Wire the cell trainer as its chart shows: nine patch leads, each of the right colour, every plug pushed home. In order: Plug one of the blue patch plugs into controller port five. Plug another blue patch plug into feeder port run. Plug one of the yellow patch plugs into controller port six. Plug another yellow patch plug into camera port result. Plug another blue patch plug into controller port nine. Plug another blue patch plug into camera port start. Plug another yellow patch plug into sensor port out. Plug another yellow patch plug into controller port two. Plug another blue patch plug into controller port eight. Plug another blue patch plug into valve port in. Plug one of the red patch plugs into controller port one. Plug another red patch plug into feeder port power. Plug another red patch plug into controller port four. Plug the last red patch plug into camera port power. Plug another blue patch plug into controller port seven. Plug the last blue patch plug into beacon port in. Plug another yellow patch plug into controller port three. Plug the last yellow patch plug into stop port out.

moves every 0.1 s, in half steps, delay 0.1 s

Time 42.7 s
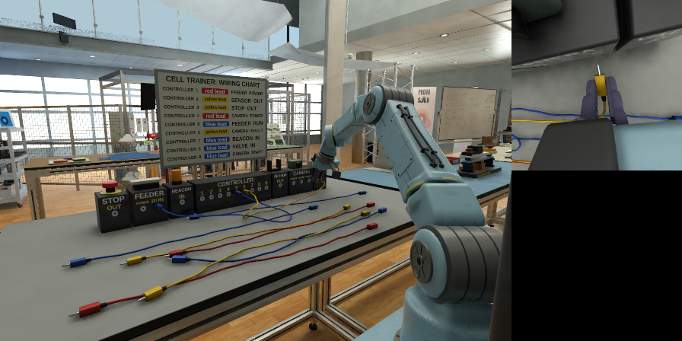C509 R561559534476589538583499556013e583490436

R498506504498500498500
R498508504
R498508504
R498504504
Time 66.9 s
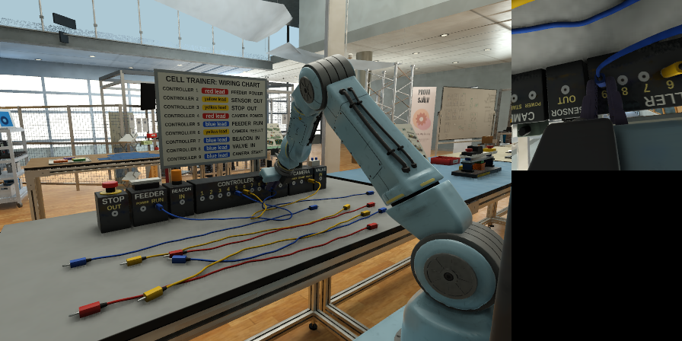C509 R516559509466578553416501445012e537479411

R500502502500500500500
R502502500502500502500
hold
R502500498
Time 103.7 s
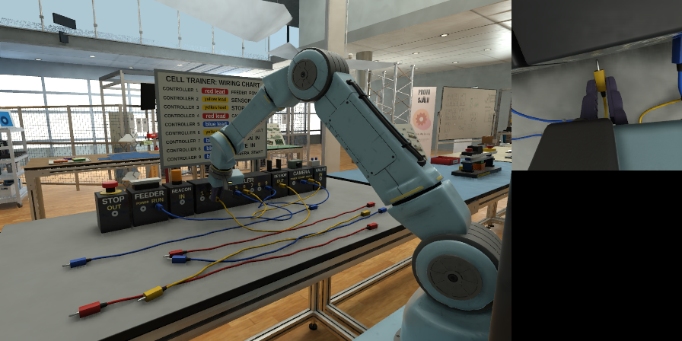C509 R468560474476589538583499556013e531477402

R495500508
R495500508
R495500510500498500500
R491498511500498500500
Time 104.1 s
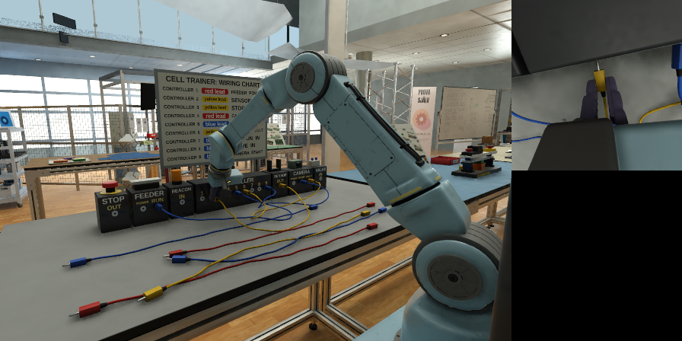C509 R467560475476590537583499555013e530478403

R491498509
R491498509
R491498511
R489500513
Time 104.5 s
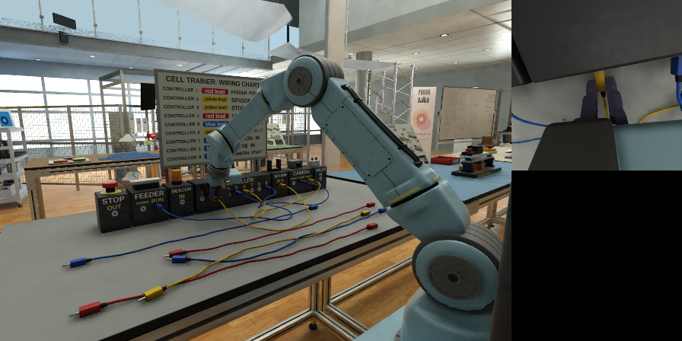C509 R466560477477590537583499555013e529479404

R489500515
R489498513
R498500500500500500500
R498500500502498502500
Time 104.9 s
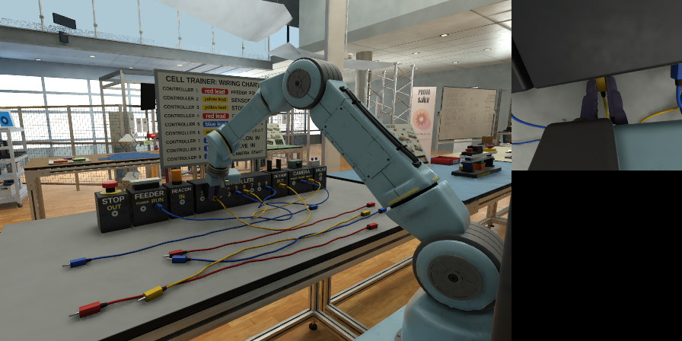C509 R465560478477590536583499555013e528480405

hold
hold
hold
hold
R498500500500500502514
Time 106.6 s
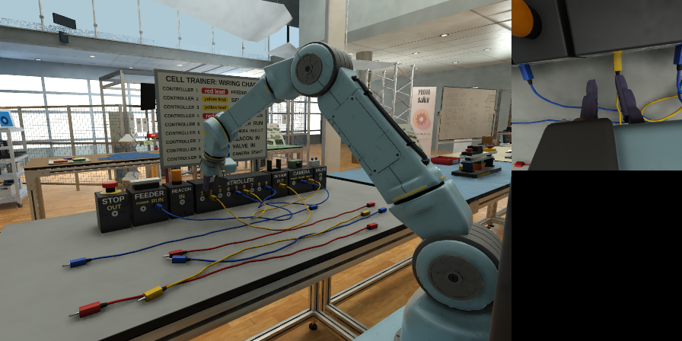C509 R461550468472589535577499564025e532475400

R452490425500464500500
R452494425500464500500
R453498427500464500500
R451498427500464500500
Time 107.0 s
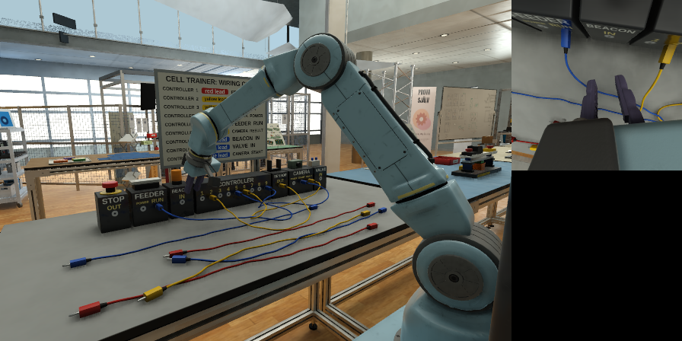C509 R451548451464590526556499583025e533472396

R450498423500462500500
R450502425500464502500
R451504427498464502500
R450504425498464500500
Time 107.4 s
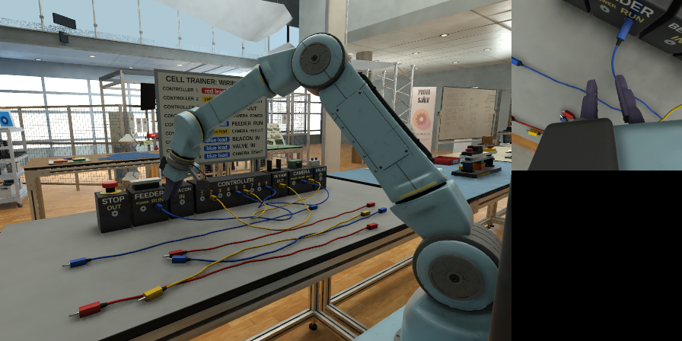C509 R440548435457589515531499595025e531473395

R451504427500464500500
R450506425500462500500
R453510427500464502500
R453510427498464502500
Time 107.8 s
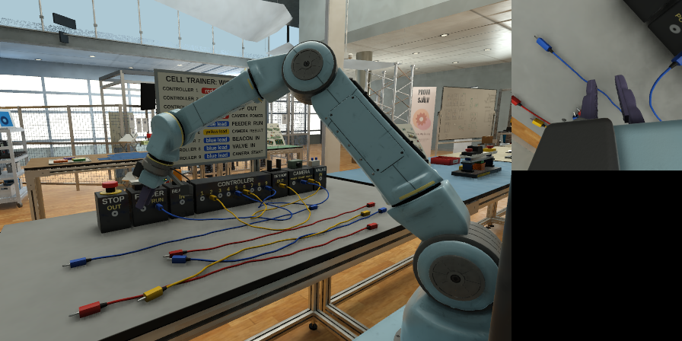C509 R428550419455589502503499600025e526476396

R453512427498464500500
R453518429500464500500
R453522429500464502500
R457526433500464502500
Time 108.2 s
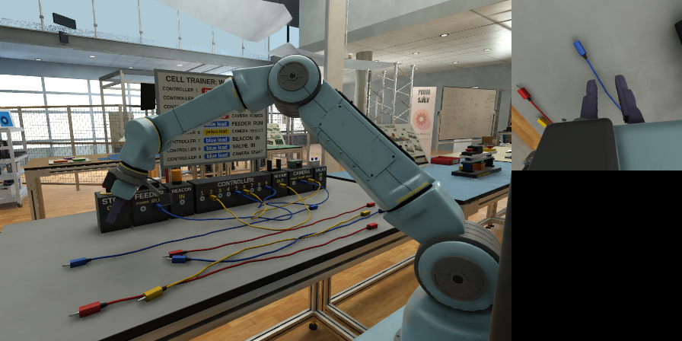C509 R418553403456589489475500597025e519482397

R464530446500464500500
R475530462500468500500
R486528477498476500500
R493522488498484502500
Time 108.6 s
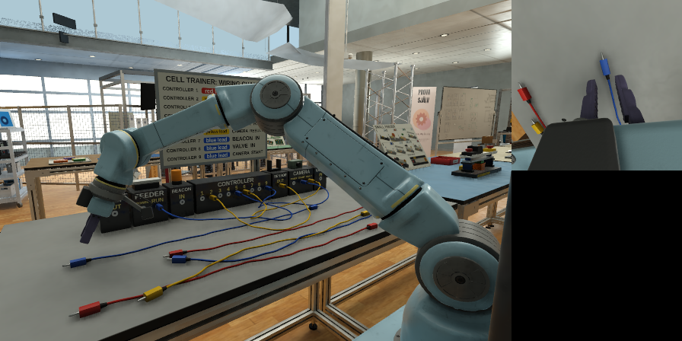C509 R411560392461589478452500588025e510491398

R492516497500492500500
R492508497
R494504496500500500500
hold
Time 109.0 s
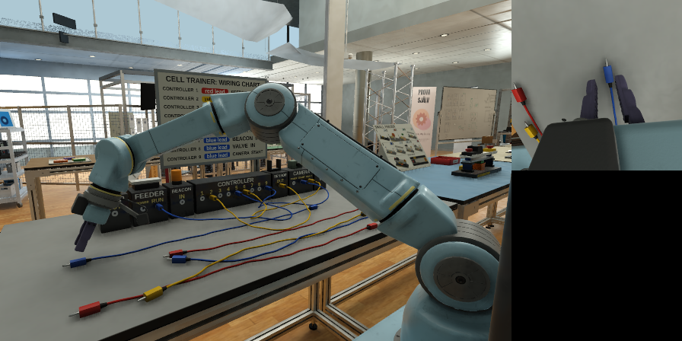C509 R409562390462589476447500585025e507495399

hold
hold
R498508504
R497518508500498500500
R497530508
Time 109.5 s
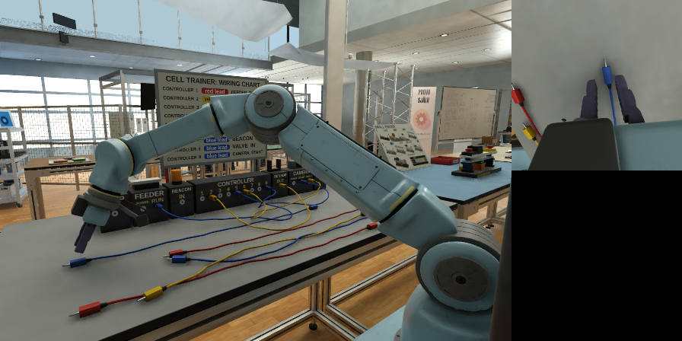C509 R409564391462589476447500585025e507496399

R498534504500498500500
R500530500
R500520500500500500475
R498510502
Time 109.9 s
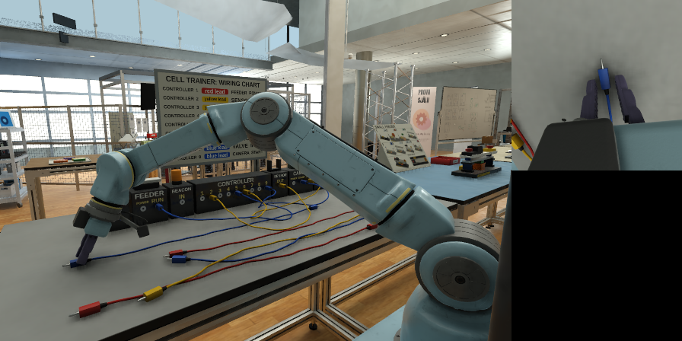C509 R409570392462589475446500584025e505499401

hold
R498500502
hold
hold
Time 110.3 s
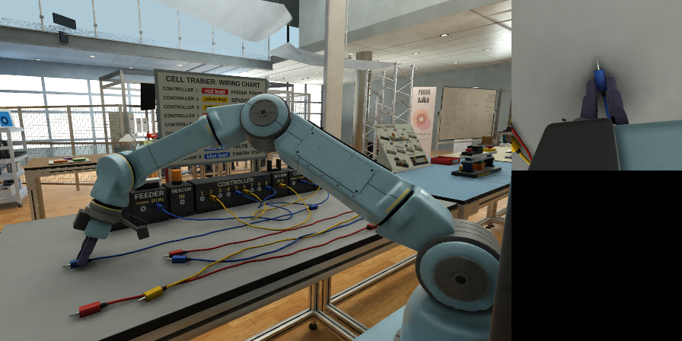C509 R408571392462589475446500584013e505500401

hold
hold
hold
R504486504500506500500
R513474511500512500500
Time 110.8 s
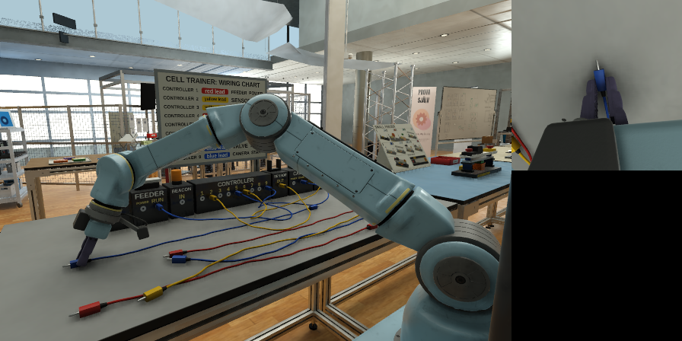C509 R408571392462589476446500584013e505500401

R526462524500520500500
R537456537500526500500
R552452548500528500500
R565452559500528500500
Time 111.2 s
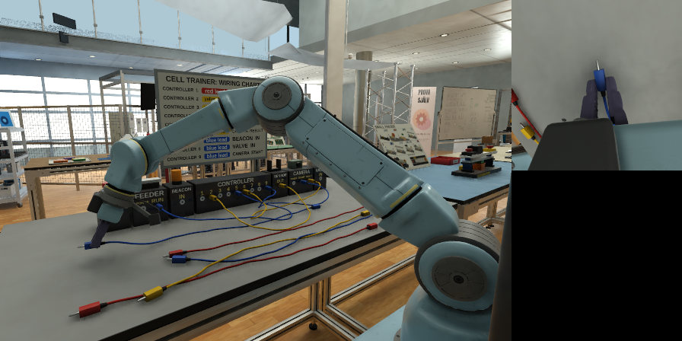C509 R415562399458589482461500592013e511492400

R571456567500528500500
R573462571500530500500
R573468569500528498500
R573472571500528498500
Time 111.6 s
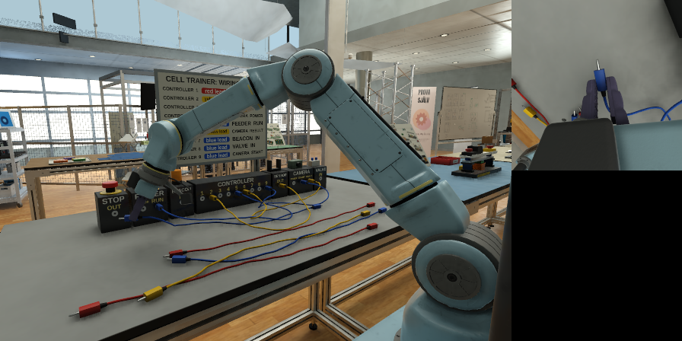C509 R431553413455589492483500598014e526479401

R576476573502528500500
R576480573500528500500
R576484573500528498500
R576488575500528498500
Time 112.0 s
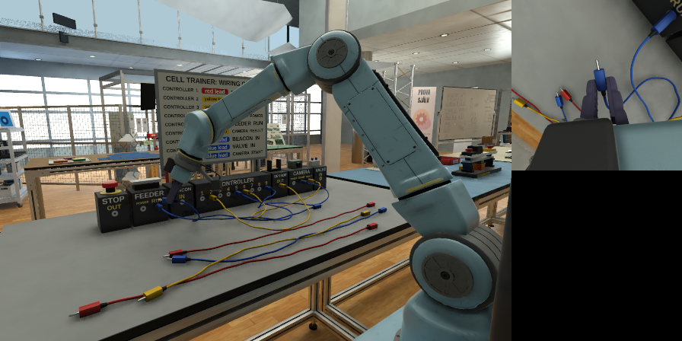C509 R448548429454589502504500600013e539471400

R578490575500528500500
R578492577500530500500
R578496577500530500500
R576500575500528498500
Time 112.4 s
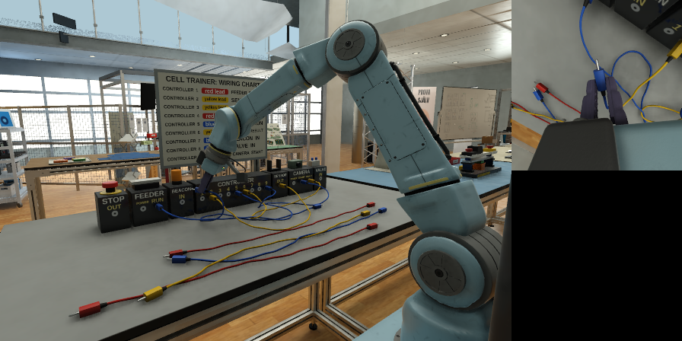C509 R465546446456589512526500596013e549467399

R578502577500528498500
R578506577500528500500
R576510577502528500500
R576512579502530498500
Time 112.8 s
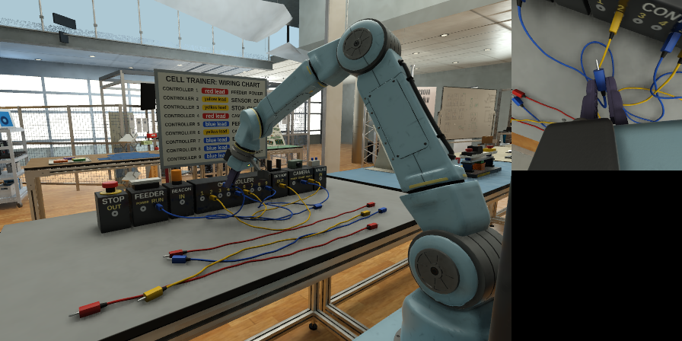C509 R482546463460589521547500588013e555465401

R574516577500530500500
R574522579500528500500
R572528581500528500500
R564530576500528500500
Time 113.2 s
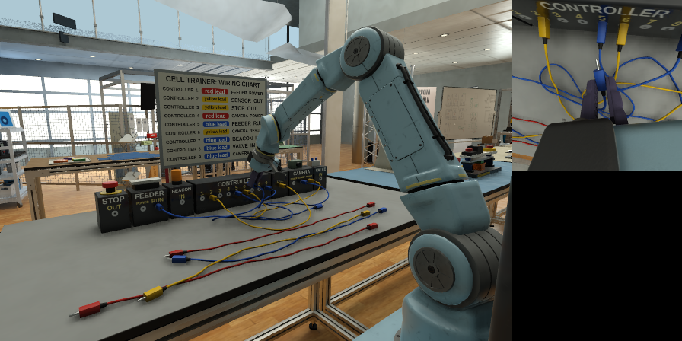C509 R499551480466589529565500576013e558467405

R553532570500530500500
R538532559500528498500
R521528541502522498500
R508522527502516500500
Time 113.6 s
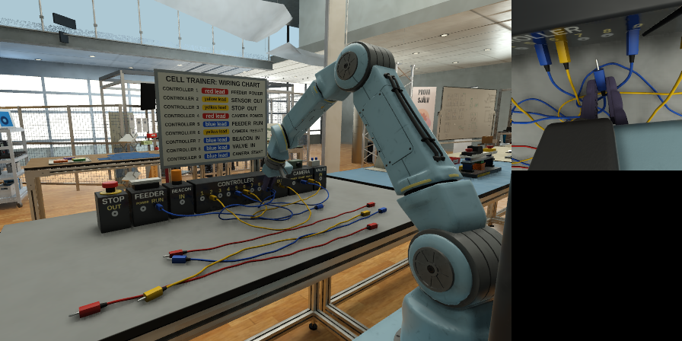C509 R509558494473590536580499561013e557472412

R497510520500510500500
R491504515
R495500508500500500500
R498500502
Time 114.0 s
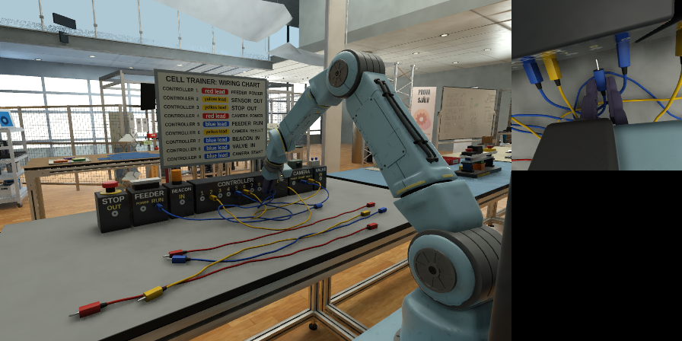C509 R509560498476589537583499556013e554475415

hold
hold
hold
hold
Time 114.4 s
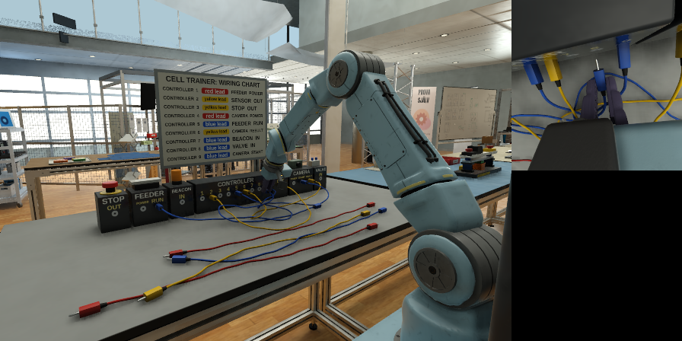C509 R509560498475589538583499556013e554475415

hold
R500498502
R498496502496500496500
R498496502494502494500
R498500502492502495500
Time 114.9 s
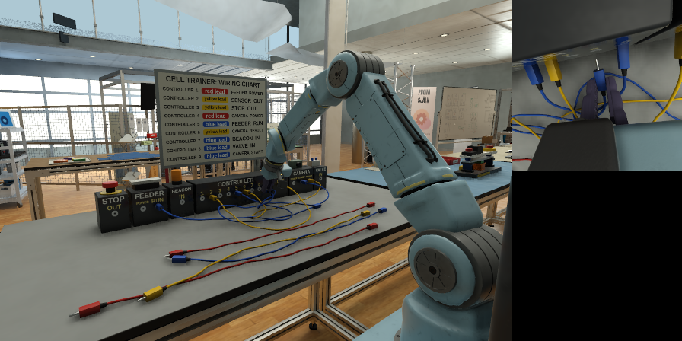C509 R509559499476590536583499556013e554475416

R500502502492502495500
R500502504494502494500
R498502504494502496500
R496502506
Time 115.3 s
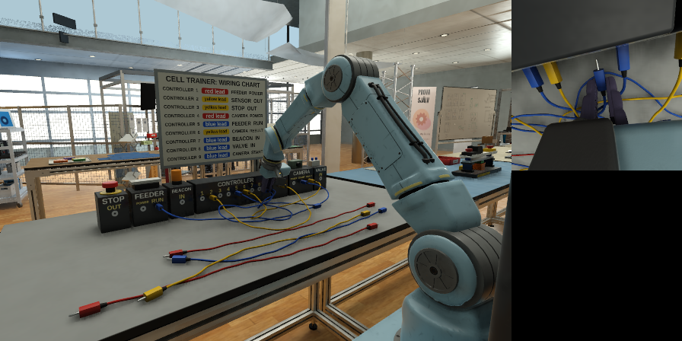C509 R508560499481593532584499554013e551477417

R495500508
R494498506
R494500506
R493500509
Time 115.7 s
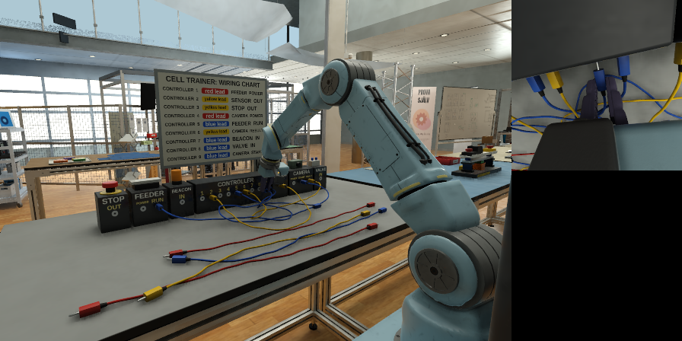C509 R508560501482594530584499554013e550478419

R493500509
R493500509
R493500511
R493500511
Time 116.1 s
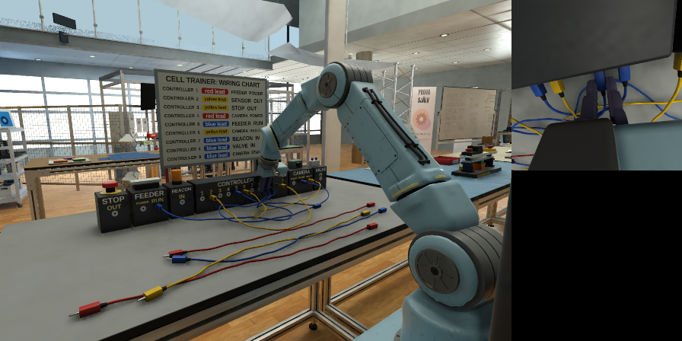C509 R507560502482594530584499554013e549480420

R491500511
R489500513
R489500515
R491500513
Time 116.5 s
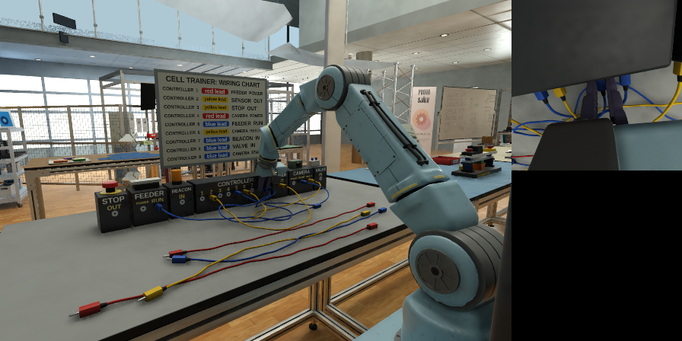C509 R506560504482594529584499554013e549481421

R498500500502500500500
hold
hold
R498500500500498502500
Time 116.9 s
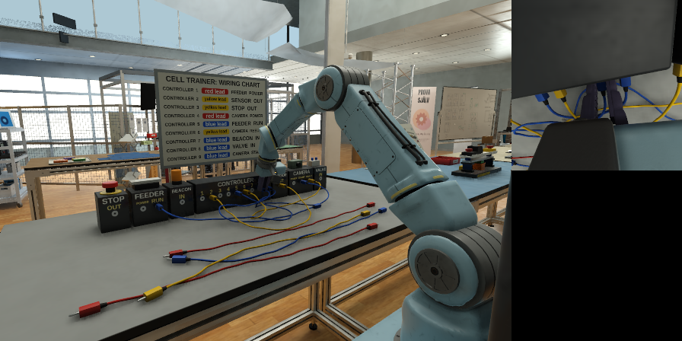C509 R506560504483594530585499553013e548481421

hold
hold
R498500500500498500515
R498500500500498500508
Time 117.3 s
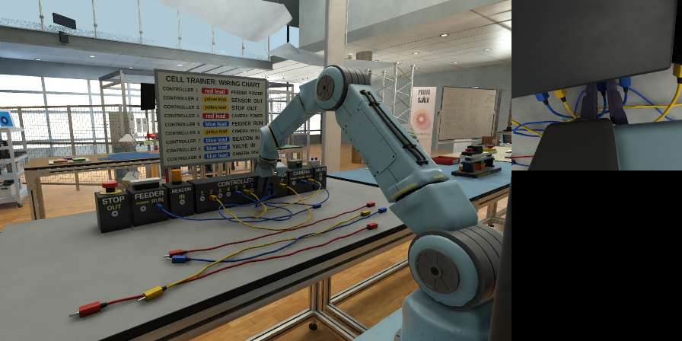C509 R506560504482594530584499554013e549481421

hold
R500500500
R500498500
R500494498
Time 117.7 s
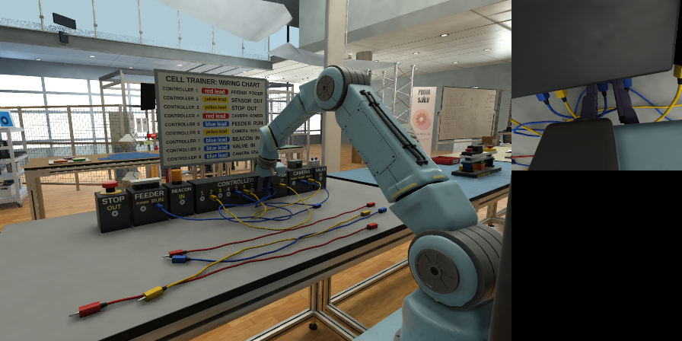C509 R505560504482594529584499555021e549481421

R500486496
R502474494
R505466492502504500504
R515466489502510502500
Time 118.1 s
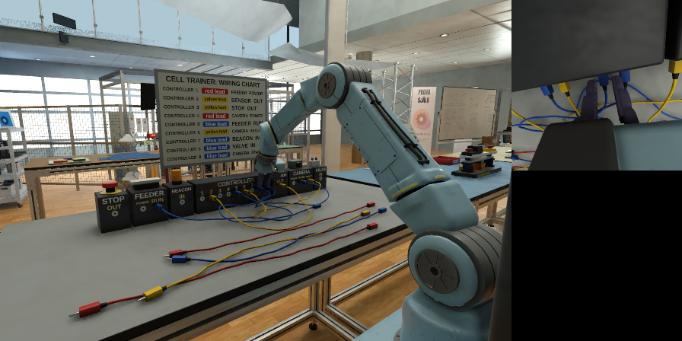C509 R506556503482594530584499554021e549480420

R525472486500518502500
R537478487502530500500
R541486485502536500500
R543490485502536502500
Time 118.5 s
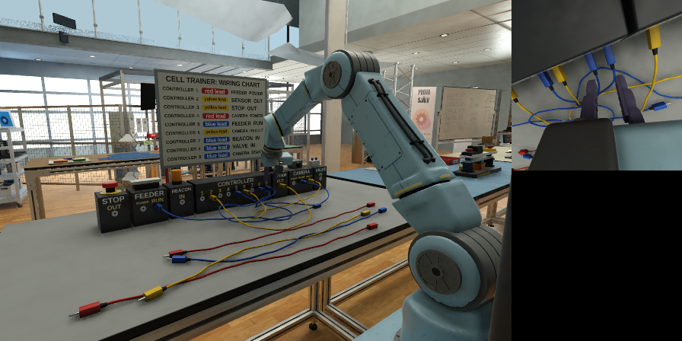C509 R512550500487593534592499538025e550475414

R547494487502536502500
R549498488502538500500
R547500489502536500500
R547502489502536500500
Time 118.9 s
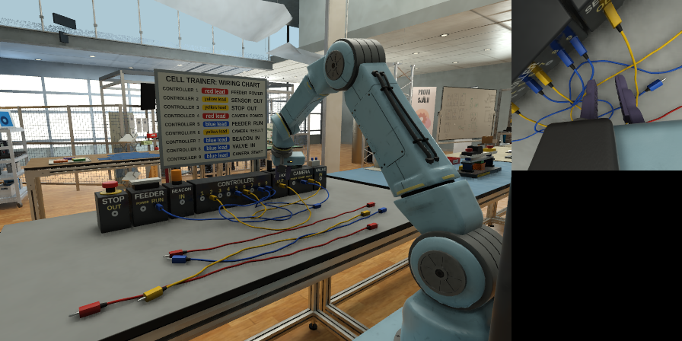C509 R522549497496592538599500511025e550470407

R547502489502538500500
R547506489502538500500
R547508489502536498500
R549508488504536498500
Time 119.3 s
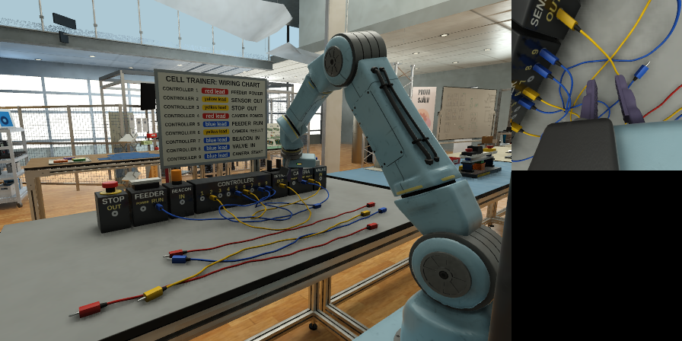C509 R533550494507592540599500483025e549468402

R547512489504536500500
R547516489502538500500
R543520489502538498500
R541524489502536498500
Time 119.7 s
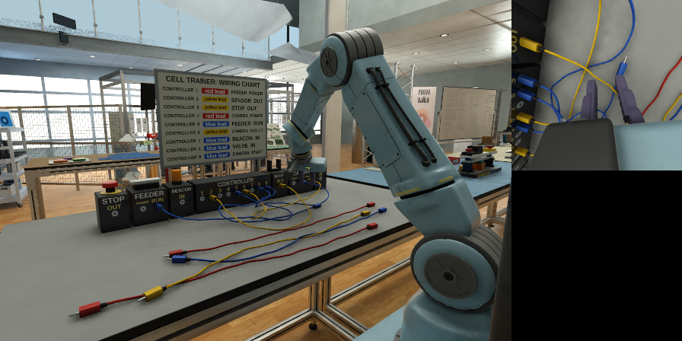C509 R543552491518590538590500456025e546468400

R535528489502536498500
R526530494502536498500
R514528497502534498500
R506522498500526498500
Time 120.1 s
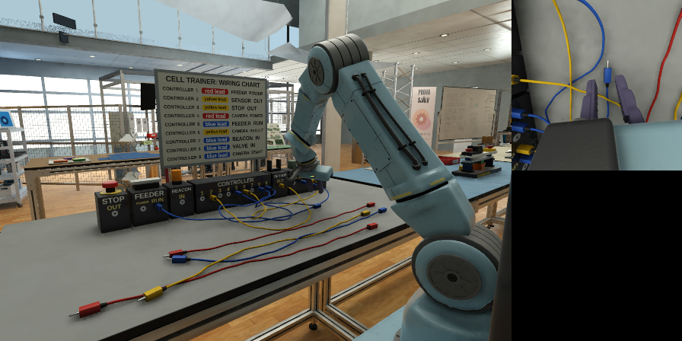C509 R550558489530589533574500433025e540471401

R506516500500518498500
R508512501
R508508503500502500500
hold
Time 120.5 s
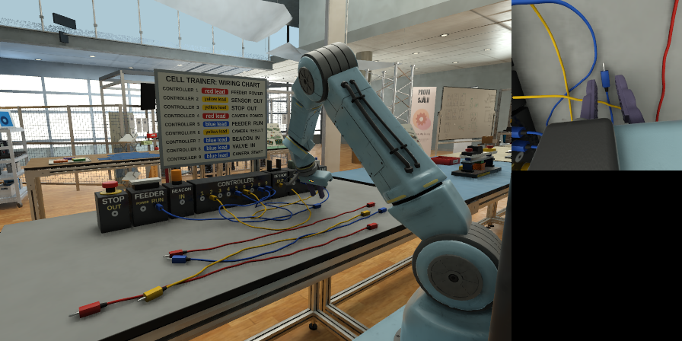C509 R552562490534589530566500425025e536475403

hold
R500500500
hold
R498504500
R494510496500504500500
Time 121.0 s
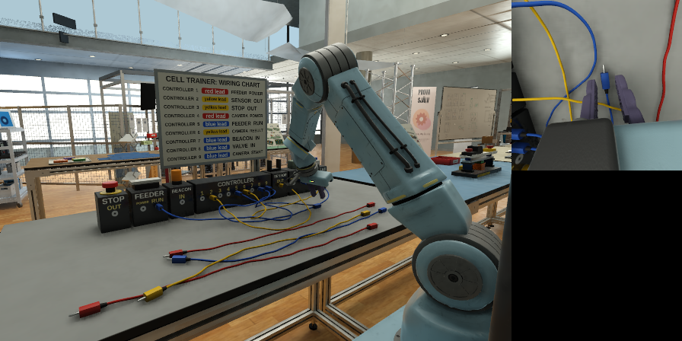C509 R552562490534589530566500425025e536475404

R490520495500506500500
R492530495500506500500
R496534496500506500500
R498528500
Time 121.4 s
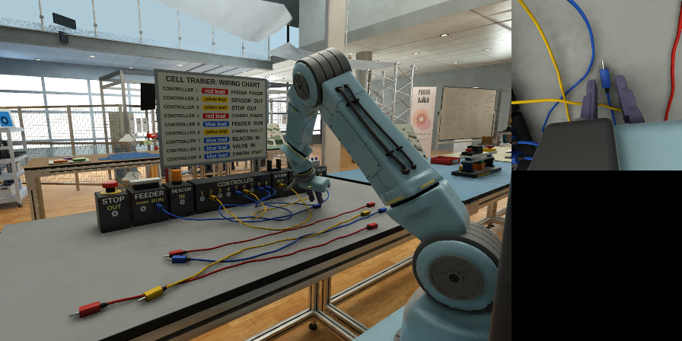C509 R550567489535589529563500422025e533477405

R500518500500500500475
R502506498
R502500498
R502500498
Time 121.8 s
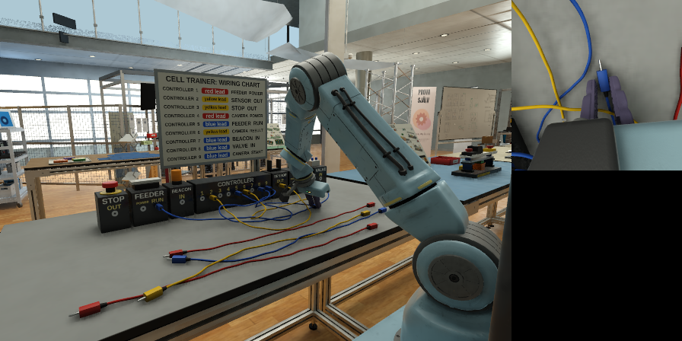C509 R550570489535589528563500422014e532479406

hold
hold
hold
hold
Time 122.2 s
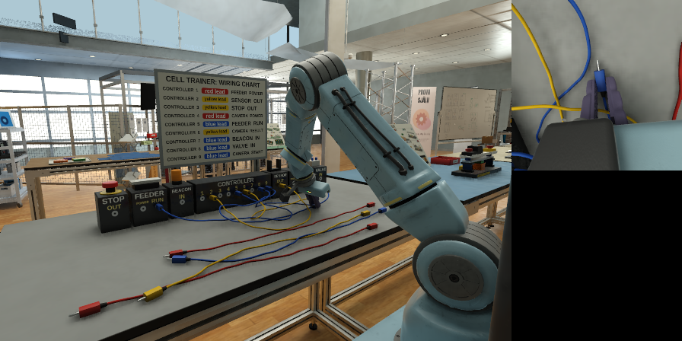C509 R551570488536589528563500422013e532479406

hold
R500492500500492500500
R498480502500484500500
R500466506500476500500
R505458514500468500500
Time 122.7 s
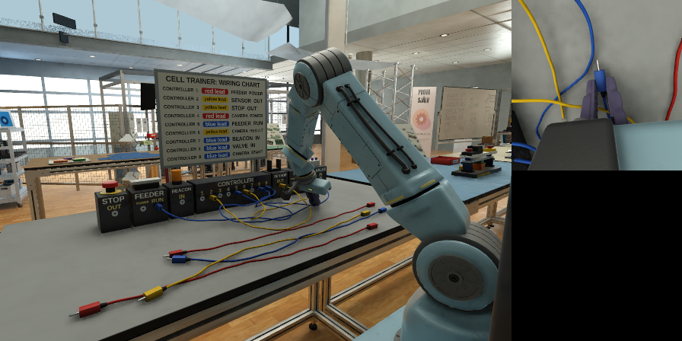C509 R550567489533589531569500427013e534477405

R512448521500464500500
R518444529500466500500
R523448536500466500500
R527452542500464502500
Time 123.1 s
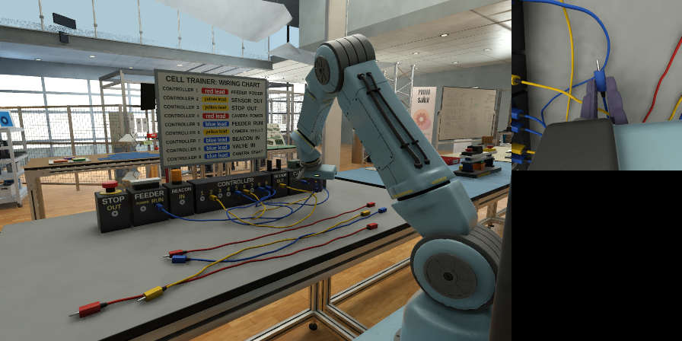C509 R553556494524589538585499448013e544471403

R529460546500464502500
R532464550502464500500
R532472552502464500500
R534480554500466500500
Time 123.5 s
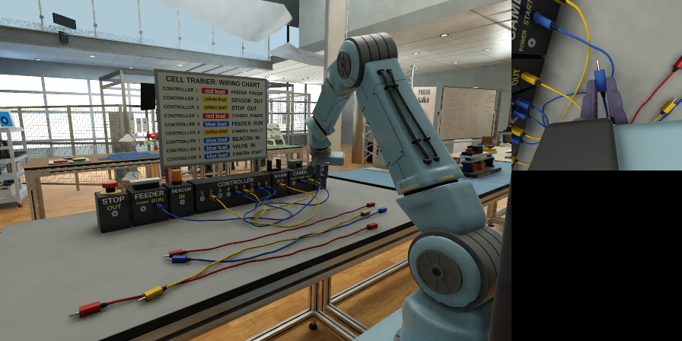C509 R560548504513589543596500473013e556468407

R536488556500466500500
R534496556500464500500
R536502558502464500500
R534512558502464500500
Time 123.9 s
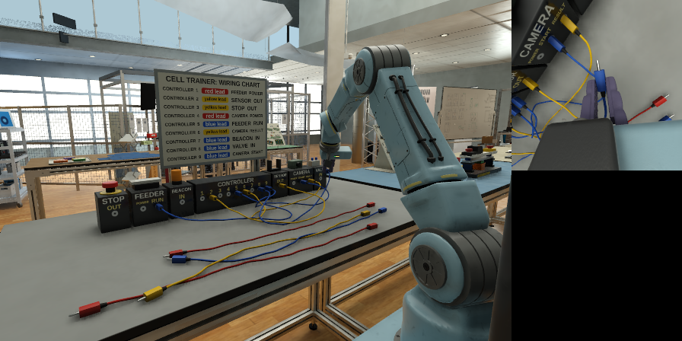C509 R567546516501589545600499499013e568472415

R530520556502464502500
R528526554500466502500
R524532554500466500500
R516538551500464500500
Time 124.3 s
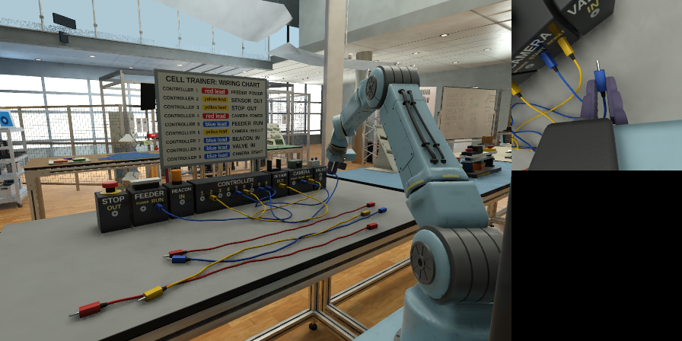C509 R574550529489589543597500526013e580480427

R509538543502464500500
R502534534502466500500
R498526522500474500500
R495518514500482500500
